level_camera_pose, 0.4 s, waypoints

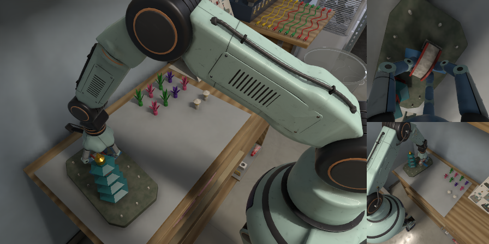R -266 691 457, -10 99 3, 70 4 71, 29, tips 0 -32 147, 13 12 143, -12 12 143. Base. Camera 1516, 0 75 66, 100 0 0
R434673364490599503570504571029t500500500i500500500m500500500 B500500500

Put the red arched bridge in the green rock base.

R434674364490599503570505571015t500508498i498495498m503495498
